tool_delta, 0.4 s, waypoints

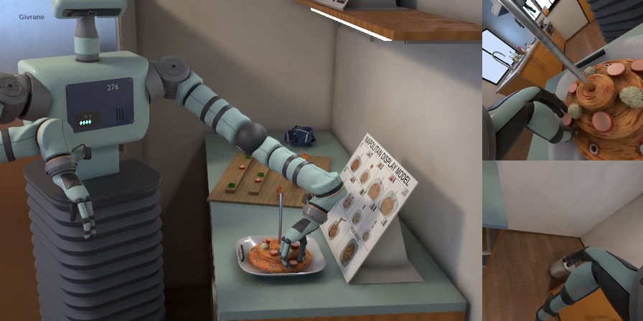R -337 536 1161, 0 100 0, 59 0 -81, 81, tips 13 -10 103, 18 89 104, 3 90 105. L 134 713 1338, 0 100 0, 80 0 59, 29, tips 13 -18 105, 18 -59 105, 4 -59 105. Base. Camera 752, 0 32 95, 100 0 0

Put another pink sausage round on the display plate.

R500500500500500500500t500500500i500500500 L500504482499500499499t500499500i500500500m500501500 B500500500
